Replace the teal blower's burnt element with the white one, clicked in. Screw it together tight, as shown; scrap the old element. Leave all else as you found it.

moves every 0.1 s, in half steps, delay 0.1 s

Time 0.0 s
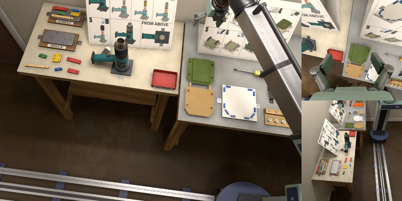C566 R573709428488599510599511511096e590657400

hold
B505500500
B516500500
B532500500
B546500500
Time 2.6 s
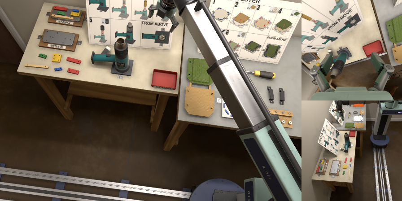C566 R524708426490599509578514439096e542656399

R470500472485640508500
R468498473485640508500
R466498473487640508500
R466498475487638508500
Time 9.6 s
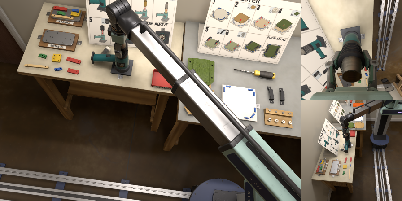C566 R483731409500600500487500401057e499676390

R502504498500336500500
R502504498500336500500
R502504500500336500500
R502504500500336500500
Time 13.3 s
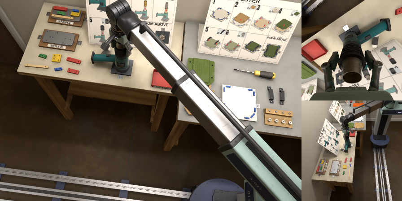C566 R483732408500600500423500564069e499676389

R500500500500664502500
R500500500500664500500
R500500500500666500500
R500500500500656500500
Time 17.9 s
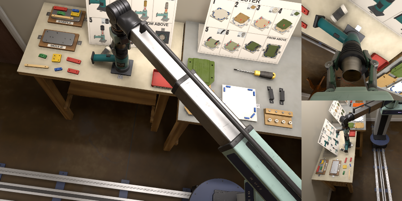C566 R483731408500600500588500548057e499676390

R500504500500510500500
R500504500500552500500
R500504500500600500500
R500500500500640500500
R500500500500656500500
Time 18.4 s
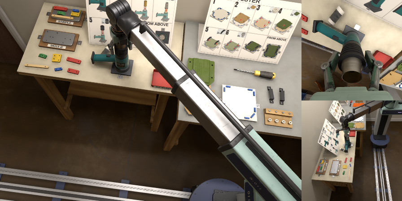C566 R483732408500600500598500519070e499676390

R500500500500662500500
R500500500500664500500
R500500500500664500500
R500500500500664500500
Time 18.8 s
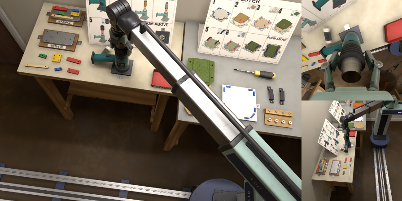C566 R483732408500600500584500446070e499676390

R500500500500664500500
R500500500500664500500
R500500500500664500500
R500500500500664500500
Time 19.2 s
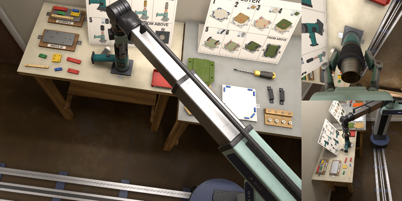C566 R483732408500600500510500400070e500676389

R500500500500664500500
R500500500500664500500
R500500500500664500500
R500500500500664500500
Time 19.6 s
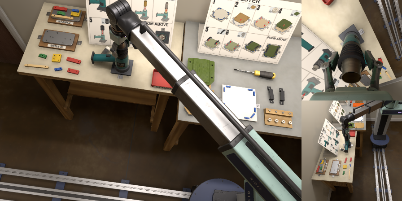C566 R483732408500600500428500430070e499676389

R500500500500664500500
R500502500500664500500
R500502500500664500500
R500500500500664502500
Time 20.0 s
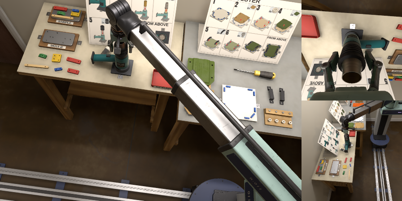C566 R483732408500600500401500513070e499676389

R500500500500664502500
R500500500500666502500
R500500500500666500500
R500500500500664500500
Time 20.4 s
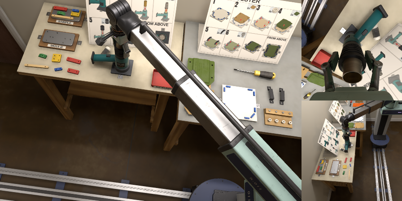C566 R483732408500600500448500586070e499677389

R500500500500664500500
R500500500500656500500
R500500500500614500500
R500500500500566500500
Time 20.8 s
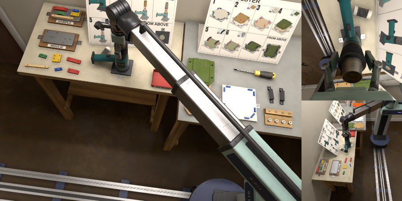C566 R483732408500600500534500594070e499677389

hold
hold
hold
hold
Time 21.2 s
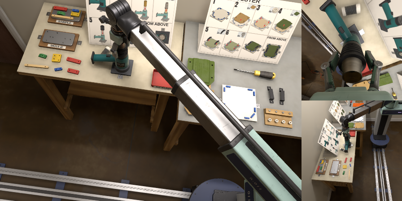C566 R483732408500600500560500580070e499677389

R500500500500498500460
R500500500500490500460
R500500500500448500460
R500500500500400500500
R500500500500362500460
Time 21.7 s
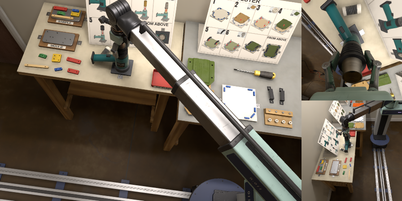C566 R483732408500600500554500584059e499677389

R500500500500344500490
R500500500500338500490
R500502498500336500490
R500502498500336500500
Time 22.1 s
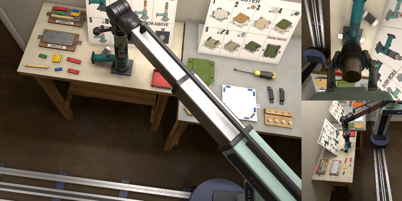C566 R483732409500600500479500598058e500676389

R500502498500336500500
R500502498500336500500
R500502498500336498500
R500502498500336498500
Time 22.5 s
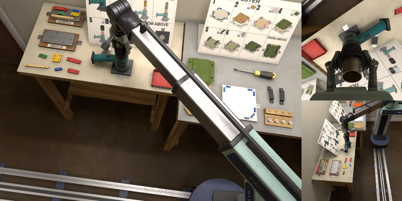C566 R483732409500600500410499545058e500676390

R500502498500336498500
R502502498500336498500
R502502498500336498500
R502502498500336498500
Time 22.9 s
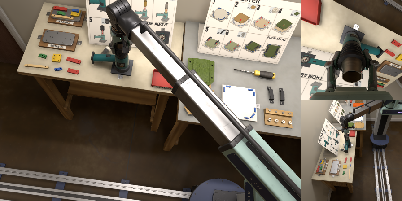C566 R483732409499600500409500458058e500676390

R502502498500334498500
R502502498500334498500
R502502498502334500500
R502502498502336500500
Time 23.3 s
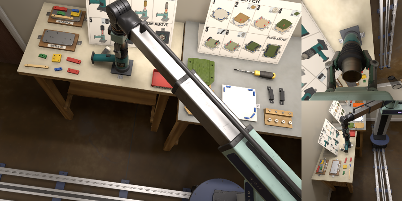C566 R483732409500600500477499403058e499676390

R502504498502336500500
R502504498502336500500
R502504500502336500500
R502504500502336500500
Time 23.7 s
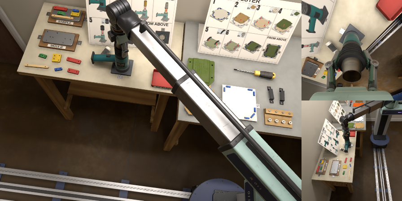C566 R483731408500600499562500421058e499676390

R502504500502336500500
R502504500500336500500
R502504500500344500500
R500504500500384500500
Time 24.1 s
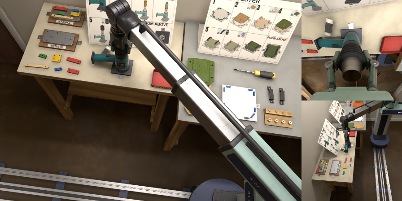C566 R483731408500600500599500510058e499676390

hold
hold
hold
hold
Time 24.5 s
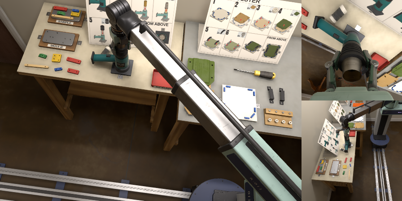C566 R483731408500600500588500547058e499676389

hold
R500504500500502500512
R500504500500510500500
R500504500500552500500
R500504500500600500500
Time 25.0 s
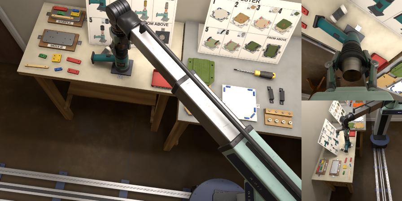C566 R483731408500600500588500547058e499676389

R500500500500638502500
R500500500500656502500
R500500500500662500500
R500500500500664500500
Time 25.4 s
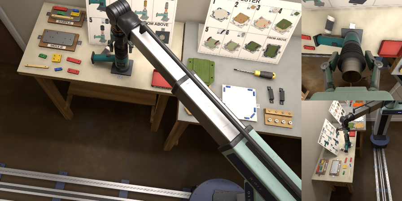C566 R483732408500600500599500487070e499677389

R500500500500664500500
R500500500500664500500
R500500500500664500500
R500500500500656500500
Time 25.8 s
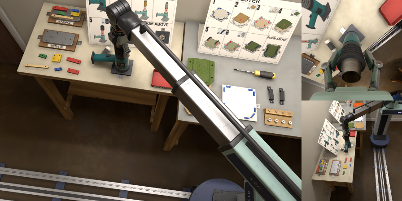C566 R483732408500600500552500415070e499677389

R500500500500616500500
hold
hold
hold
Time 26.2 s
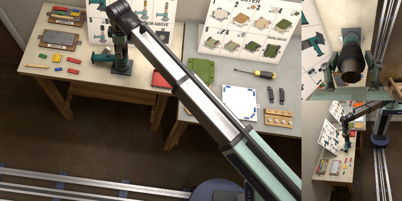C566 R483732408500600500485500401070e499676389

hold
hold
R500500500500500500460
R500500500500490500460
R500500500500448500460
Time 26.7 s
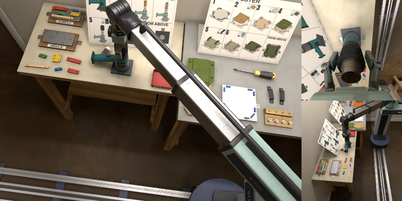C566 R483732408500600500481500402070e499676389

R500500500500400500460
R500502498500362500460
R500502498498344500490
R500498498500338500490
